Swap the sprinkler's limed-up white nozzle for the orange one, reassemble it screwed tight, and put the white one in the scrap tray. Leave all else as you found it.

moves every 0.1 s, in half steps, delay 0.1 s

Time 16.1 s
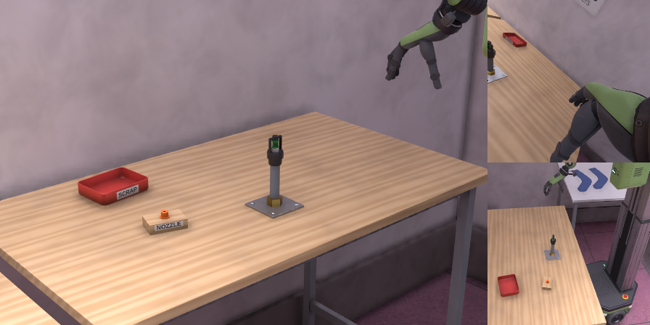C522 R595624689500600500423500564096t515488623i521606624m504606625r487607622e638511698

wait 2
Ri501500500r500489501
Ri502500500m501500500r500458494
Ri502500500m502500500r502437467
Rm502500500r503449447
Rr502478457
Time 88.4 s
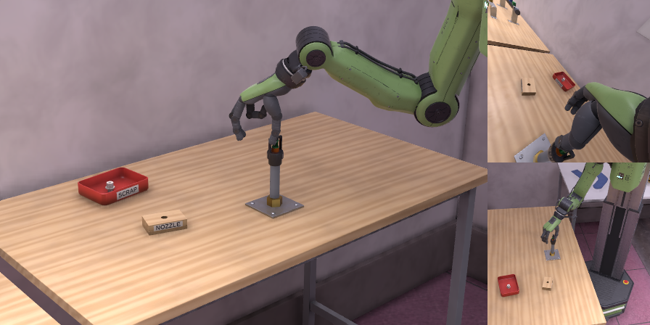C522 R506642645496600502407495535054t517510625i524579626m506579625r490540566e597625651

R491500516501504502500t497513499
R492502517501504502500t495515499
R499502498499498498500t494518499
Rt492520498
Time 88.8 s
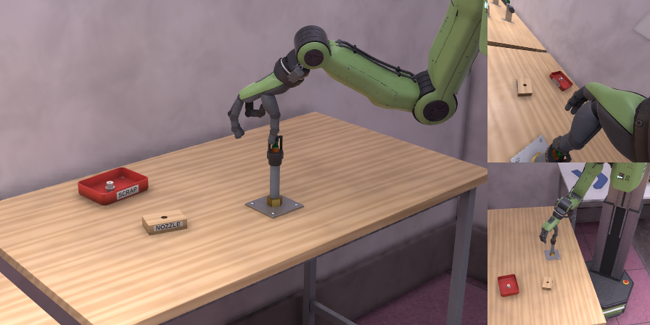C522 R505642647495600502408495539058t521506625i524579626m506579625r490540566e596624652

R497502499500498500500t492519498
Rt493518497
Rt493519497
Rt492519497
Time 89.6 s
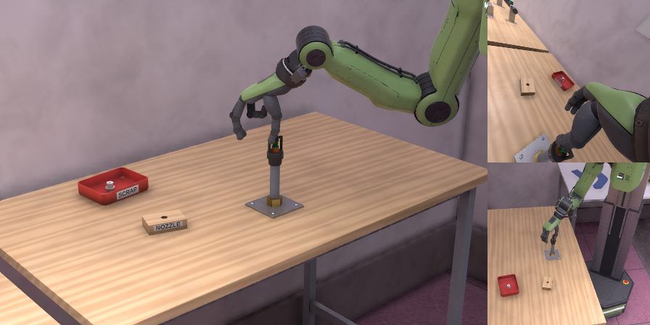C522 R507642645496600501407496536050t516514624i524579626m506579625r490540566e597625652

R516492492
R514484496500498500500t494512497
R512476499501502497500t495507498
R505466504501504497500t497502500
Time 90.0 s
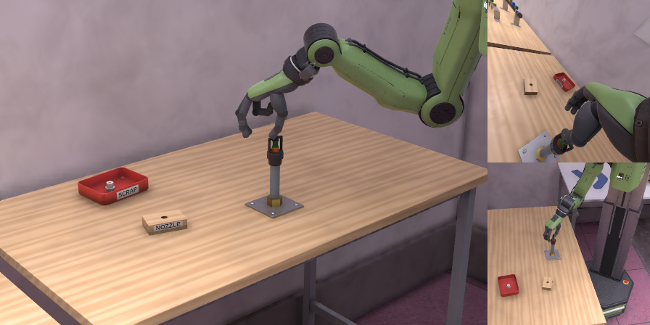C522 R510638644495600501406495535035t509529621i524579626m506579625r490540566e599625652

R500458507500508500500t503486503i500504500m500504500
R497450517500514500500t505476503i500510500m500510500
R495452525500518500500t506479502
R495462525500516500500
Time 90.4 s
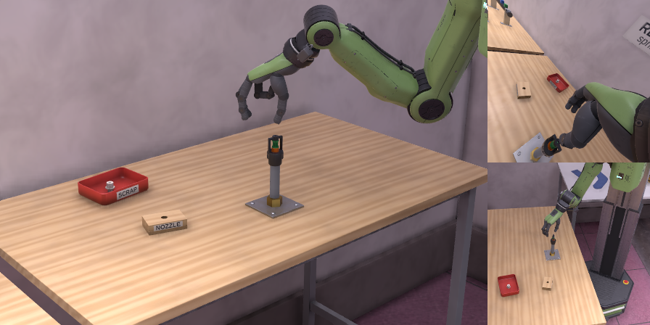C522 R509629647495600502410495543063t513509624i524587626m506588625r490540566e593622655

R498476518500510500500t502495500
R499488510
R499496503500502500500t500499500
hold
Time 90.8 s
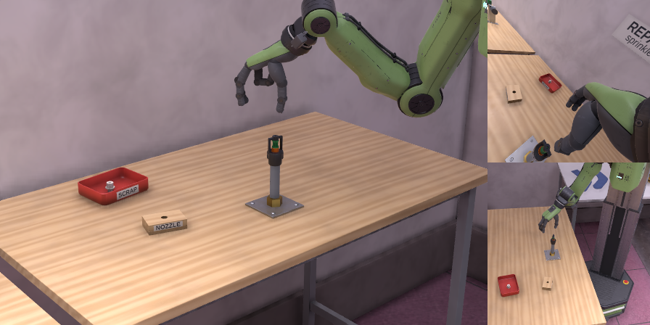C522 R509625649495600502412495548069t515505624i524589626m506589625r490540566e590621656

hold
hold
hold
hold
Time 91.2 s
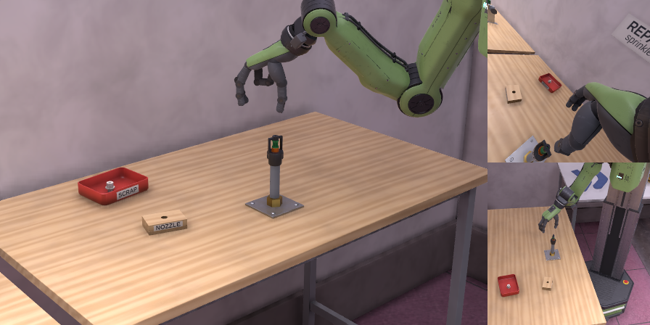C522 R509625649495600502412495548069t515504624i524589626m506589625r490540566e590621656

hold
hold
hold
hold
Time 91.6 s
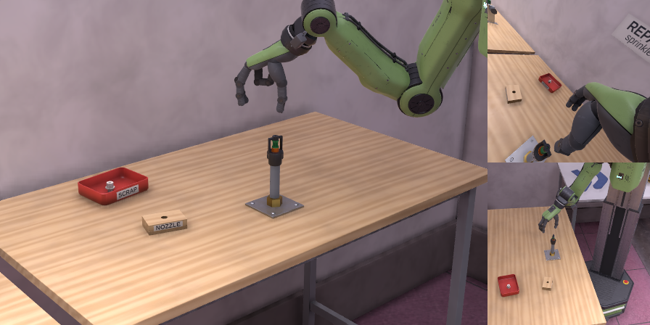C522 R509625649495600502412495548069t515504624i524589626m506589625r490540566e590621656

done
